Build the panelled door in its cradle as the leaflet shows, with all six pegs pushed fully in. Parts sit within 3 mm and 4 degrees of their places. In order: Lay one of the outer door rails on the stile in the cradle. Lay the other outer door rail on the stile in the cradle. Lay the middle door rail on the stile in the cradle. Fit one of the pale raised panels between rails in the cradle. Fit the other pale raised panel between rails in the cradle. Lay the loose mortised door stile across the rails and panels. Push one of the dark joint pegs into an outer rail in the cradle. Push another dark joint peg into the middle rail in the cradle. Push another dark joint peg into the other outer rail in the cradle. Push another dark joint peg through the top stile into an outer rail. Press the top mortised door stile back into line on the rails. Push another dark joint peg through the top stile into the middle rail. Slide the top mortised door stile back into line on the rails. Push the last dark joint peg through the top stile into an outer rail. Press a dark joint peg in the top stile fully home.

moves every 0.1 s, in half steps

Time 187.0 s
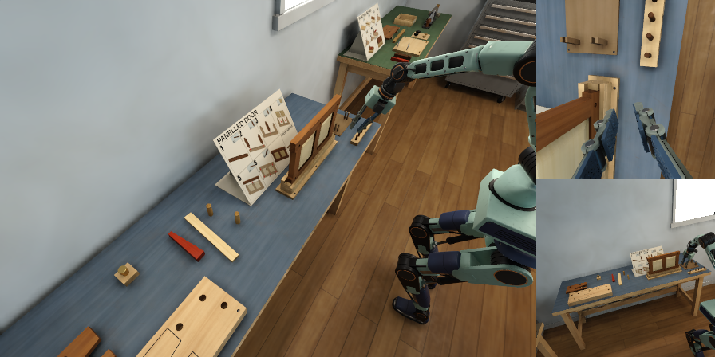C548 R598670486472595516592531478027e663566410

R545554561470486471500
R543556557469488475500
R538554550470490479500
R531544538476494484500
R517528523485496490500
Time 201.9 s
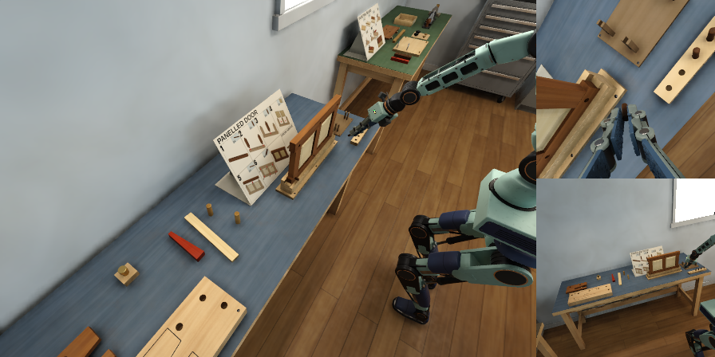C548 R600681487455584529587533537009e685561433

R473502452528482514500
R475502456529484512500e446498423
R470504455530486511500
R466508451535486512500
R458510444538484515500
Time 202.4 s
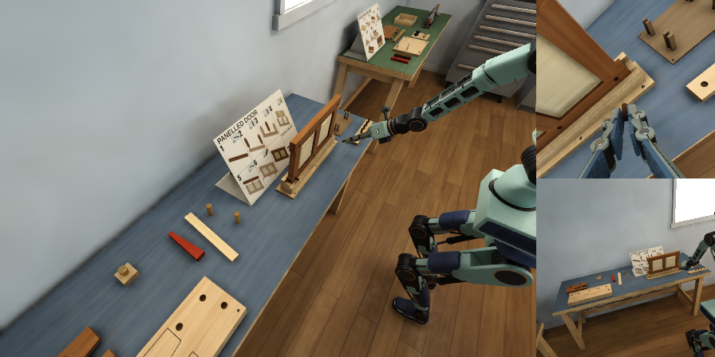C548 R591682474439567543575529560009e670562411

R454510443539484516500e419544420
R447512442542486516500e414560419
R442514438544486517500e411578405
R441518440542488516500e411600386
R438520440542488516500e421618374
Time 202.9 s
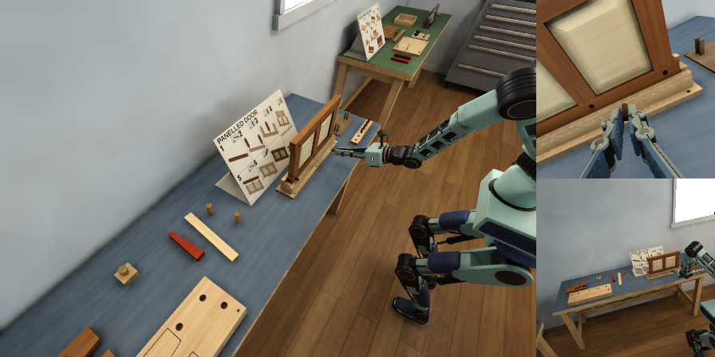C548 R577686458425538554562513578009e647580387

R437520450538490515500e441618389
R441518467529492512500e461608412
R455512484517496507500e478578440
R471506496507498504500e490540475
R487502502
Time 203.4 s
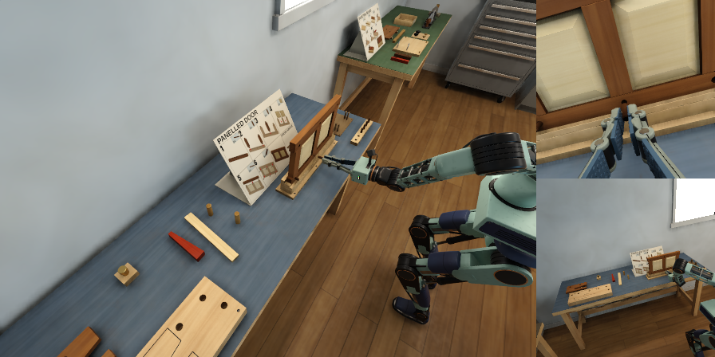C548 R563689450418517555556499583009e638603367

hold
R500502500
hold
hold
hold
R495502503
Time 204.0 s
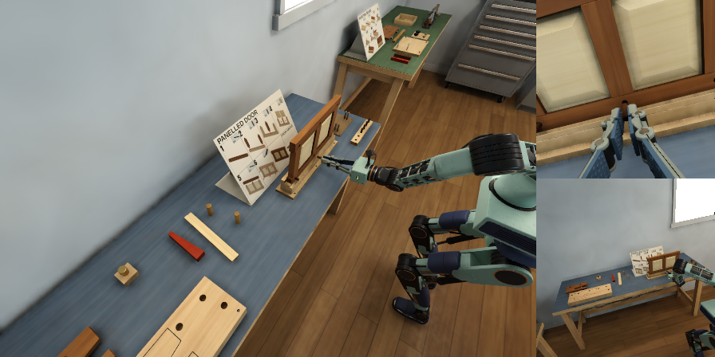C548 R563689450418517555556500583009e637604367

R488504508499502501500
R485504511
R485504511500502503500
R484502512
R482500511
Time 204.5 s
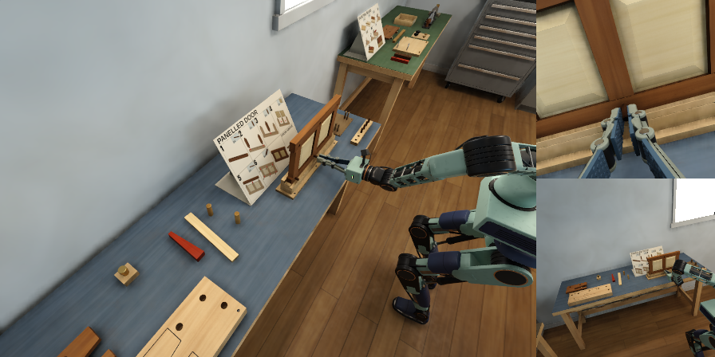C548 R558690453419516556557501582009e636606368

R484500512
R484500512e497512497
R487500512e498516487
R489500509e498514490
R493500505e498506496
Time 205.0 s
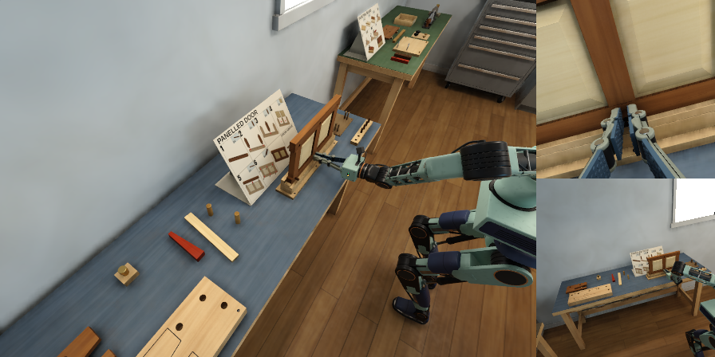C548 R555690455419516556557501582009e635610368

Re499502501
hold
hold
R497500503
R499500501500500500513
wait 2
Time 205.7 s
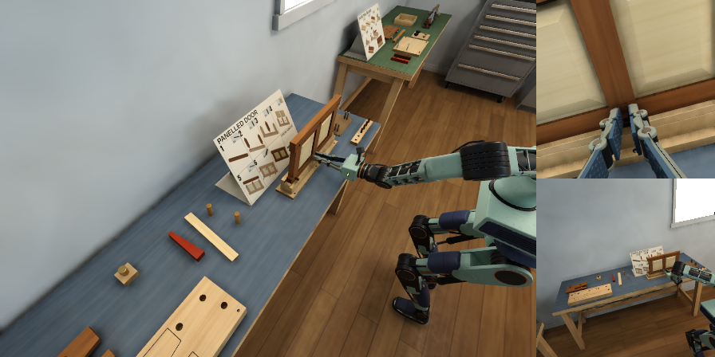C548 R555690455419516556557501582017e635610368

hold
hold
hold
R504502496499500499506
R511502491499500499508
R522500485
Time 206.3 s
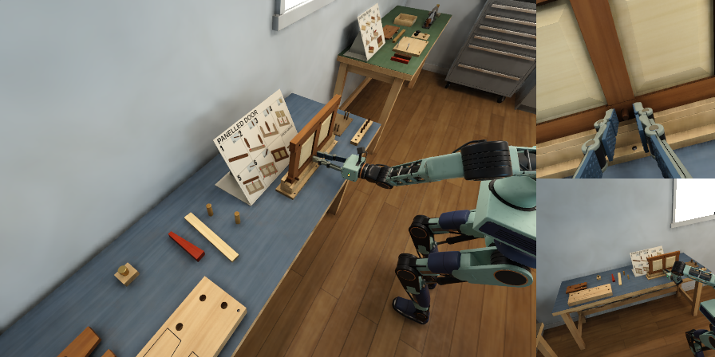C548 R556690454419517556557501582030e635609367

R531498480
R543498482496504499500
R548496494488510495500
R555494514480516490500
R559492530472520486500
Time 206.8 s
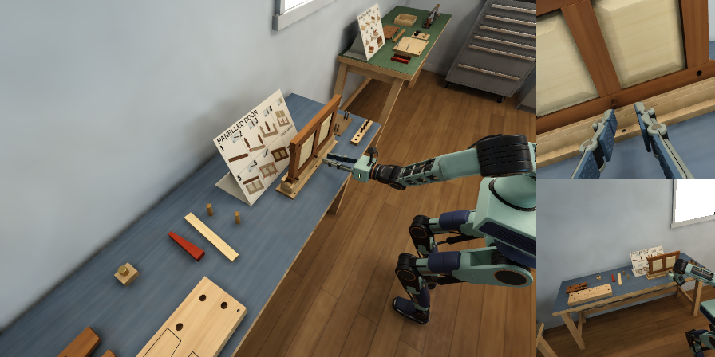C548 R568689453424525559562506578030e640600365

R558490543466524484500
R557490548465524482497
R554490551464524484500
R551490554461524484500
R546488554461524484500
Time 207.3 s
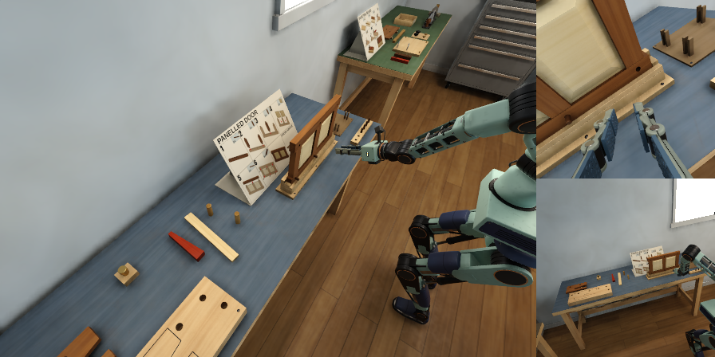C548 R583687466444556561580518558027e651576381

R546488557462522485500
R542490558461522487500
R541490563461522487500
R538488566461520487500
R537490567460520488500e534490600
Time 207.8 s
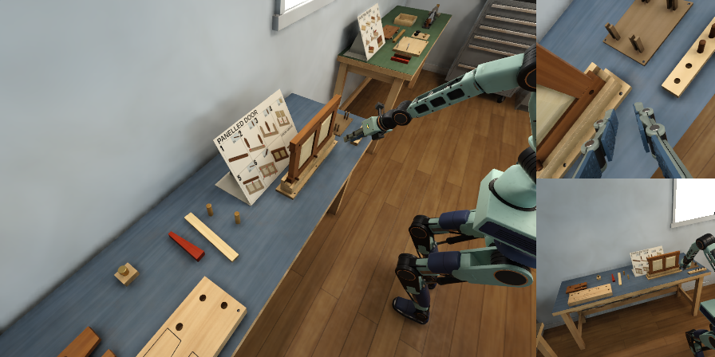C548 R595684483464582545592523532027e664565406

R535492569458520487500
R535496569458520487500
R537498573459520485500
R538502569459518485500
R543506570459518485500
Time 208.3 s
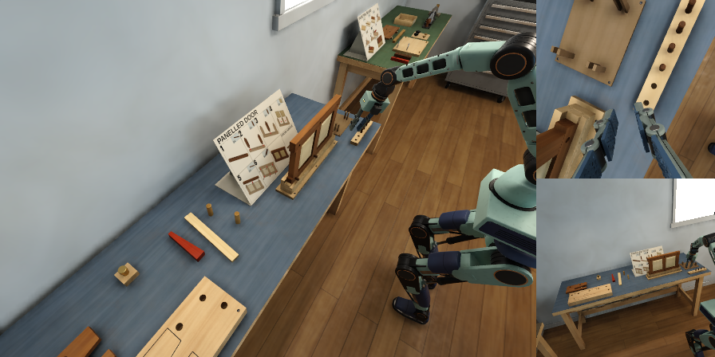C548 R605682502482597515598517505027e665572430

R548512566462520485500
R553516558464520484500
R552520544466518484500
R543518530477514487500
R531514517484508491500
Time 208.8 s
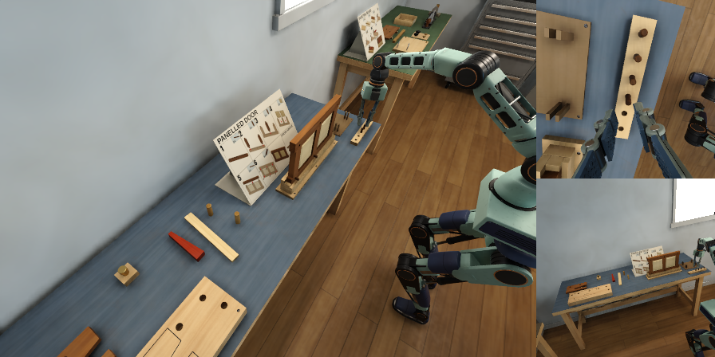C548 R618687516497599485599501486027e664593453

R514504505
R504502501499502499500
hold
hold
R499508499500500500494e491504495
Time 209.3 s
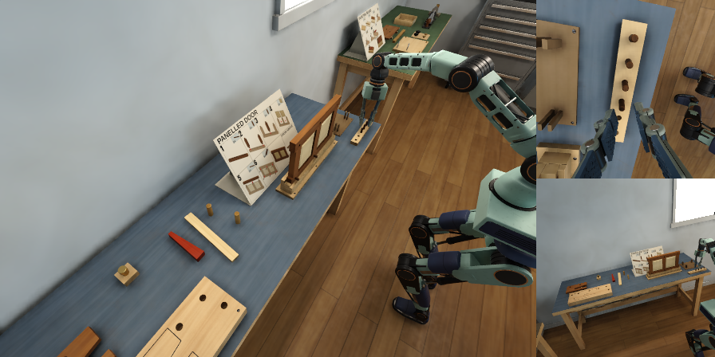C548 R620687517499598482599498484027e664596456

R497518497
R496528499
R497532500
R500526500
R500518500501500501500
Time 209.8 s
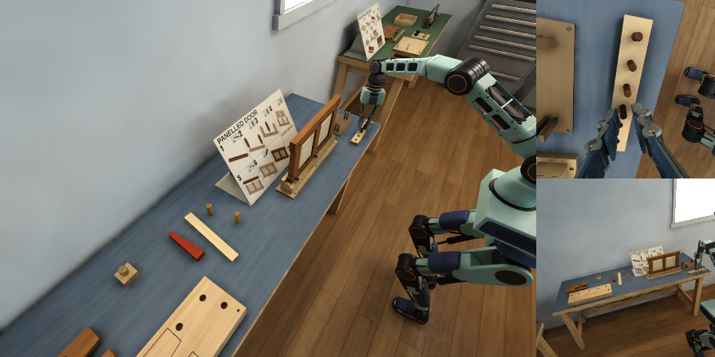C548 R620694516499598482599498484021e662599456

R500508500
hold
hold
R500500500500500500486
hold
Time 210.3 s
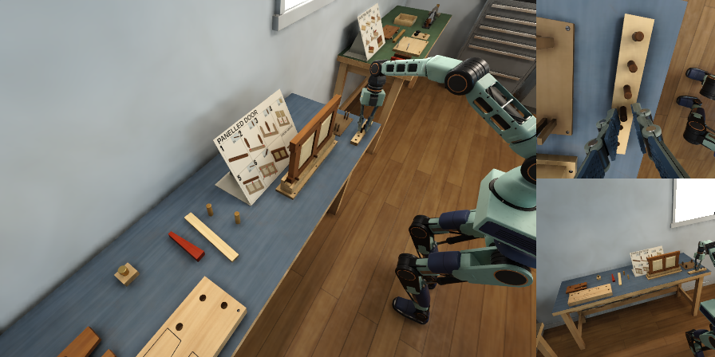C548 R620695516498598482599499484018e662599456

hold
hold
hold
R503500500501500499497
hold
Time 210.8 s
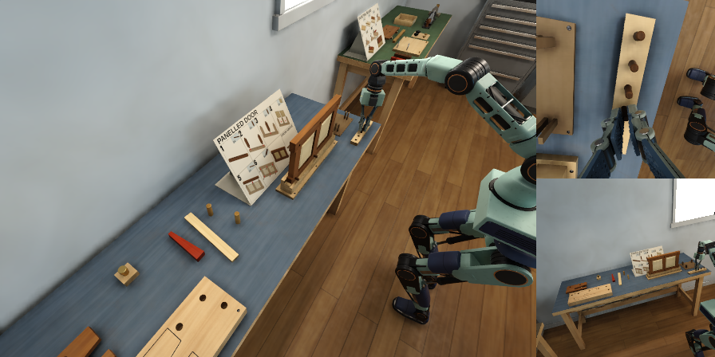C548 R619695516498598483599499484009e662598456

hold
R503494500499500499500
R503488500
R500474500500498500500
R496462499503498500500
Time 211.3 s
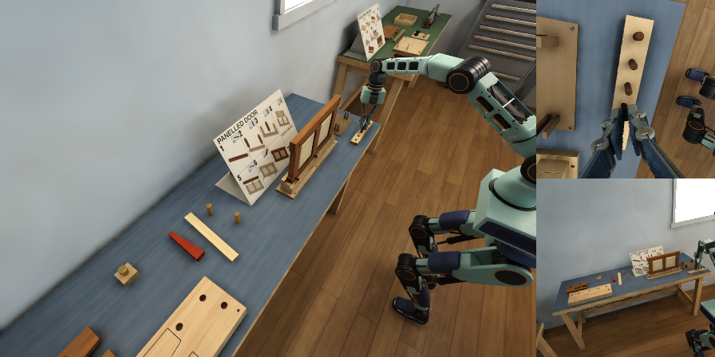C548 R619692516498598483599499484009e663597455

R484460497511494502500
R470466492520488504500
R461472487530482508500
R456478483539480510500
R460484478543478512500
